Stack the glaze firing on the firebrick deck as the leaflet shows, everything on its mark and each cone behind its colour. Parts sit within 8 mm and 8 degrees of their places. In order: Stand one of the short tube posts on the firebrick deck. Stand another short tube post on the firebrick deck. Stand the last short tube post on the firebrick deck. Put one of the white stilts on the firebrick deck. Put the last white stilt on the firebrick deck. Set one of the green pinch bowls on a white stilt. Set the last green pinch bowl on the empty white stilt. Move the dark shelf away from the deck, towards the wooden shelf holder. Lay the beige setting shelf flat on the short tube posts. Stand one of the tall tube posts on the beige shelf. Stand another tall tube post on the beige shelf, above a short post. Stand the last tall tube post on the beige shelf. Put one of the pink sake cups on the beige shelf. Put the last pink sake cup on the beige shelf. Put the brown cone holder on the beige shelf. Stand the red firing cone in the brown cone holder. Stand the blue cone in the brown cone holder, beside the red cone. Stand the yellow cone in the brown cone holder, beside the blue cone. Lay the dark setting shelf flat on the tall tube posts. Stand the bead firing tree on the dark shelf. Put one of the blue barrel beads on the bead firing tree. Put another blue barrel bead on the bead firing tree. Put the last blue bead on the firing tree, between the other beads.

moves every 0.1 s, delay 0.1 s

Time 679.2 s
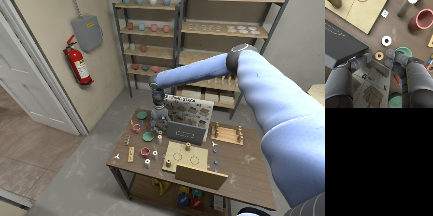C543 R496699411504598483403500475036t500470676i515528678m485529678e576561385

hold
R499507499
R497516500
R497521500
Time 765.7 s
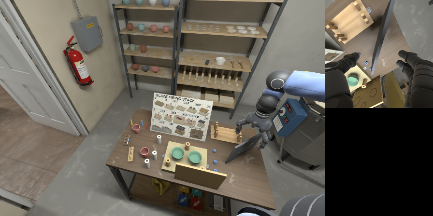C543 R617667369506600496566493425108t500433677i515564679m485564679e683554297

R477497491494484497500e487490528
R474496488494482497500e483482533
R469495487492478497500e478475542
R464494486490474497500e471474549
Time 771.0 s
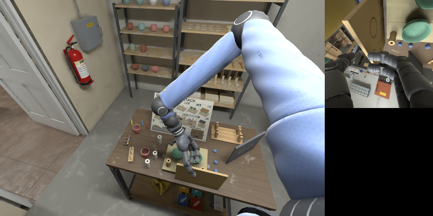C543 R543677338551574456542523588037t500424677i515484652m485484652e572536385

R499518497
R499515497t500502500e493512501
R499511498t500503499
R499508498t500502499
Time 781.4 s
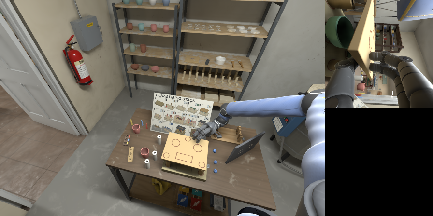C543 R546682375419502441498400499006t500457683i515486652m485486653e644587347

hold
R499496498
hold
hold
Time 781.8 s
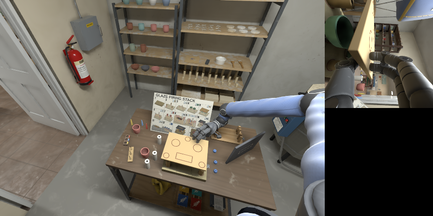C543 R546682375420501441499400499006t500457683i515486652m485487653e643587348

R499496497
R499496498498500502500
hold
hold
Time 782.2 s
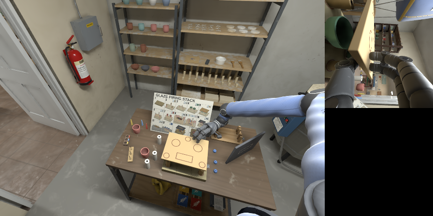C543 R547682375420501441499400500006t500457683i515486652m485487653e644587348

hold
R500500498499499501500
R502503498500498500500
R503506498501498500500
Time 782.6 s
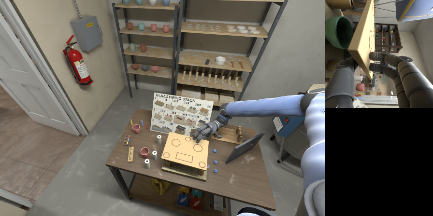C543 R547682375420501440499400500006t500458683i515486652m485486653e643586348

R503509498500498500500
R501509498499498500500
R499508498
hold
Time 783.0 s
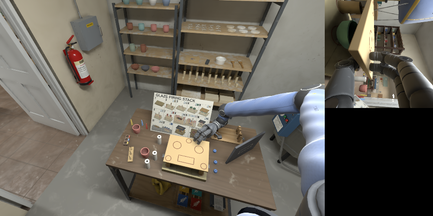C543 R549687375422504438497400498006t500457683i515486652m485487653e639585352

R499499498
hold
hold
hold
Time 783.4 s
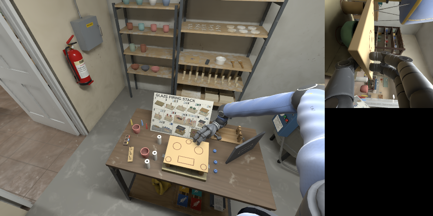C543 R549689375422504438497400497007t500457683i515486652m485487653e638586353

hold
hold
R498497499
hold
R499497498
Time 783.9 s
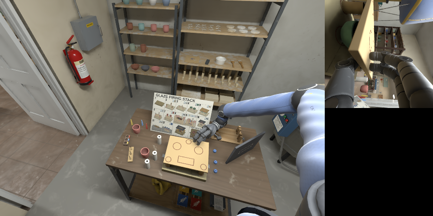C543 R548689375422504438497400497006t500457683i515486652m485487653e638586353

hold
R499497498
R499498498
R500499498
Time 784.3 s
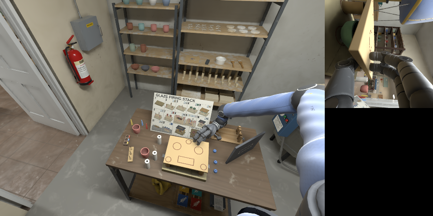C543 R548689375422504438497400497006t500457683i515486652m485487653e638586353

R500500498
R499500498499501501500
R498501498500500500500
R499501497502500498500
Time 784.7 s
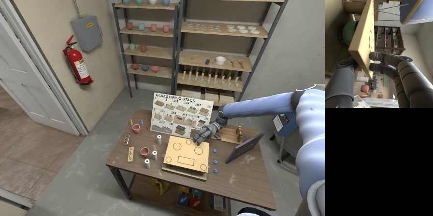C543 R549690375422504438497400497006t500457683i515486652m485487653e638586353

R498501498502500497500
R499501497502500496500
R498500498503500496500
R498500498503500496500
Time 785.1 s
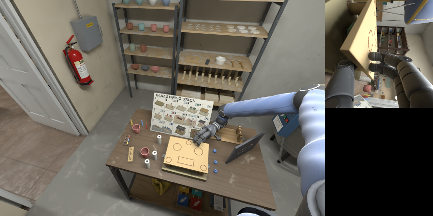C543 R548692375422511438491401493004t500458683i515485651m485485652e639585352

R498500498
R499500498
R499500498
R499501498
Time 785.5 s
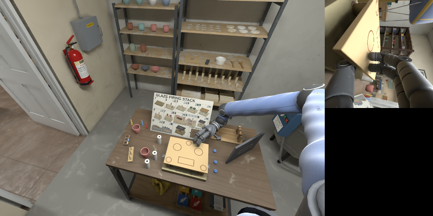C543 R548693375423517439487401489003t500459683i515485651m485485651e641584351

R499497499
R499496498
hold
hold
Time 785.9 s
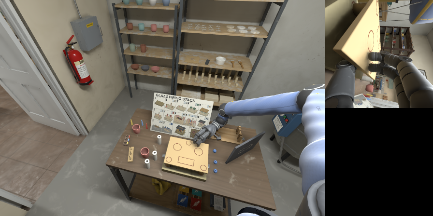C543 R548693375423517439487401489003t500460683i515485650m485485651e641584351

hold
hold
Rt500502498i500507508m500506508
Rt500488497i500511510m500510509
Ri500514511m500513511
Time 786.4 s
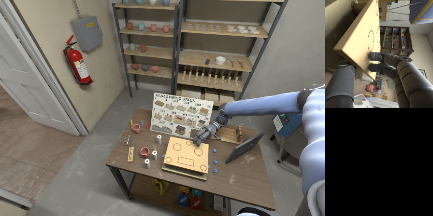C543 R548693375423517439487401490005t500459682i515486653m485486653e641584351

R499500499501500499500t500491498i500509508m500509508
Ri500502505m500502505
Ri500498503m500498503
Ri500497502m500497502
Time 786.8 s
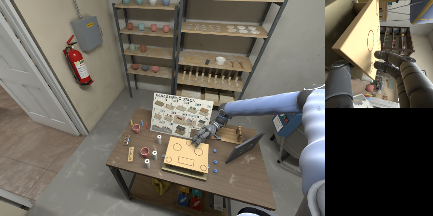C543 R548693375423518439486402489027t500448680i515497664m485497664e641584351

R499498498
hold
hold
hold
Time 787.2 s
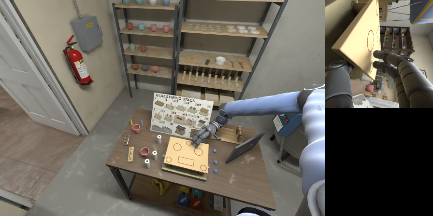C543 R548693375423518439486402489025t500447680i515495665m485494665e641584351

hold
R504498501
R508497505
R513496510
R516496512
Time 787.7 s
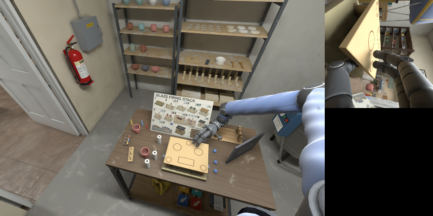C543 R551693377423518439486402489024t500447680i515495665m485494665e640583352

R519497514
R521497515
R522494515
R520489514
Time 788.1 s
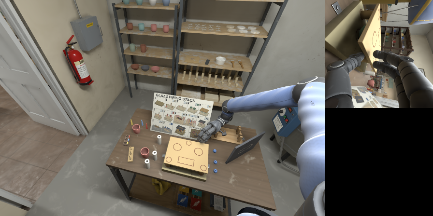C543 R560692383423518439486402489024t500447680i515495665m485494665e636579356

R514484510
R509481506
R504486502
hold
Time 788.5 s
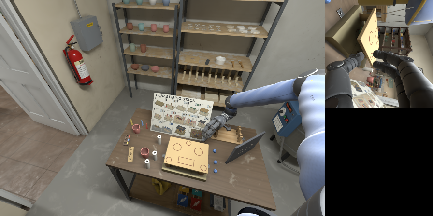C543 R566686388423518439486402489024t500447680i515495665m485494665e635573358

hold
R499499499
R499497499t500497499i500528512m500528512
R496488499t500504497i500534513m500534513
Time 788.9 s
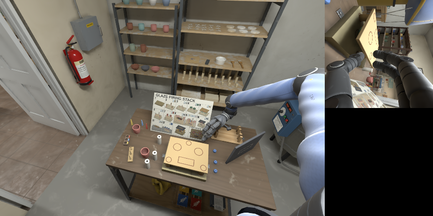C543 R566686388423518439486402489025t500447680i515495665m485495665e635572359

R493479499501499499500
R487470499502497498500t500506498
R479465497503495496500t500510499
R470467492506493494500t500512499
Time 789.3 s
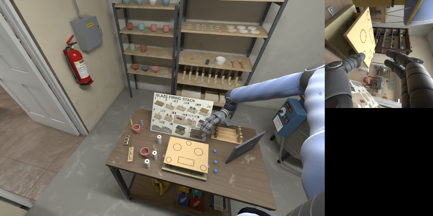C543 R562676388425520437485402487053t500452677i515527678m485527678e637566358

R464473487508490493500t500512500m500501500
R462483484509488493500t500512500
R463492484510488492500t500505499i500495499m500496499e481488514
R465498483511488492500t500503500i500501500m500501500e482498513
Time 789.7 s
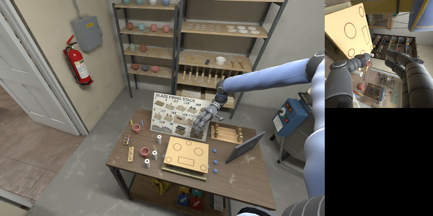C543 R548668383437535431478406472039t500466677i515528678m485528678e636555360

R468502483511487492500t500505499i500497499m500497499e480500514
R470505484511487493500t500511497i500494498m500494498e477494517
R471506485512487493500t500501500i500499500m500499500
R472504488513488493500t500498501i500503501m500503501
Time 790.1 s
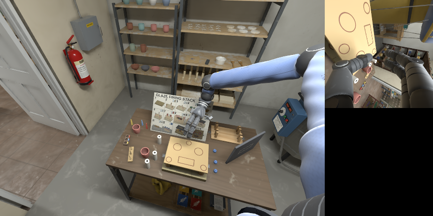C543 R535670376455553428475415453027t500474675i515524677m485524677e629553364

R473507488513488494500
R475507489513488495500
R476507490513488495500
R476508491514488495500m500501500
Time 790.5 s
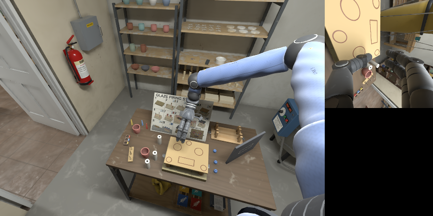C543 R525674372473570433478428434035t500470676i515528678m485528678e620549370

R476508492514489496500e474489513
R476507493514489497500
R477506494515488497500
R476506494515488498500
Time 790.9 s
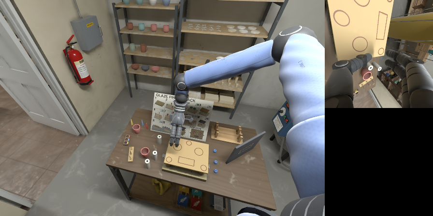C543 R515678370488583446488444418036t500470677i515528678m485528678e608544375

R476506495515488498500
R476506496515488499500
R475505497515489500500
R474505497514489500500e470492509
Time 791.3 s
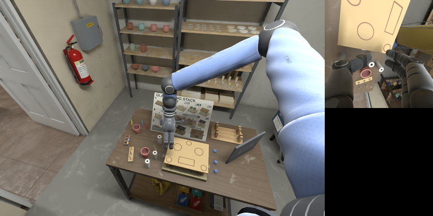C543 R506682369498593464503464407036t500470677i515528678m485528678e596540380

R473505497515488500500
R472507498515488501500
R473510497515489502500
R475513497514490502500e477516505
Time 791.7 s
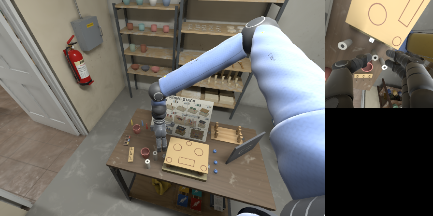C543 R494686369502599484520484403036t500470677i515528678m485528678e581539384

R479516496511491502500e484527504
R485518497508494501500e489528503
R492516498505497501500e493518502
R496511497
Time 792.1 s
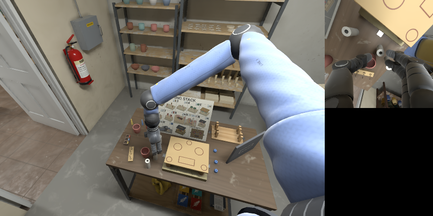C543 R487692369501600499531499405036t500470677i515528678m485528678e573545386

R498502498
R500500498501500500500
hold
hold
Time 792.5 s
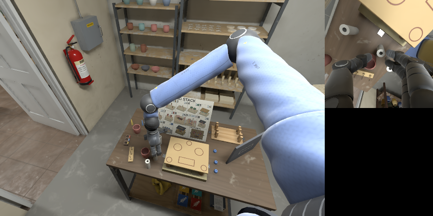C543 R486695369500600500531500405036t500470677i515528678m485528678e572548386

R499499499
hold
hold
R500500499
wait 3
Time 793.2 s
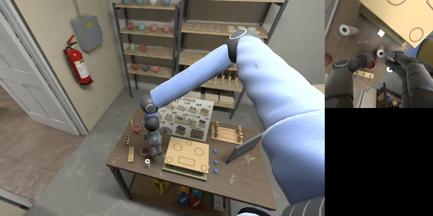C543 R486695369500600501531500405036t500470677i515528678m485528678e572549386

R500507497500499500500
R501515495
R501520496
R500520497
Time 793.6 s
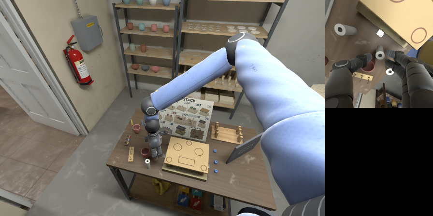C543 R487700368501600500532500405036t500470677i515528678m485528678e571551386

R500516498
R499510499500500500500
R499504498
hold
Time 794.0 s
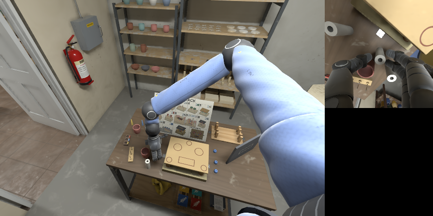C543 R487707368500600500532500405036t500470677i515528678m485528678e570557386

hold
R500499499
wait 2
Rt500505500i500495500m500495500
hold
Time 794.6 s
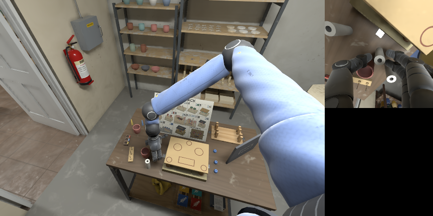C543 R487707368500600500532500405036t500470677i515528678m485528678e571558386

Rt500505500m500495500
Rt500505500i500495500m500495500
Rt500505500i500495500m500495500
Rt500505500i500495500m500495500
